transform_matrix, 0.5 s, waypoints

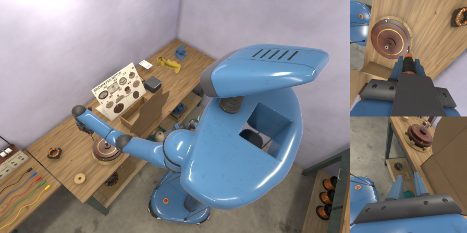R 320 -89 128, 56 63 -55, 81 -26 52, 30. L 694 257 243, 2 0 -100, 96 28 2, 30. Base. Camera -8 502 1380, 25 -51 -83, -80 -58 11
right matrix: -0.184 0.811 0.555 0.320 0.735 -0.261 0.626 -0.089 0.653 0.523 -0.548 0.128; gripper: 0.030
left matrix: -0.276 0.961 0.019 0.694 0.961 0.276 -0.001 0.257 -0.006 0.018 -1.000 0.243; gripper: 0.030
base: 0.000 0.000 0.000

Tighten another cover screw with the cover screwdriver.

right matrix: -0.185 0.811 0.555 0.319 0.735 -0.260 0.626 -0.089 0.652 0.523 -0.548 0.128
left matrix: -0.911 0.411 0.025 0.705 0.411 0.912 0.000 0.227 -0.023 0.011 -1.000 0.229; gripper: 0.000
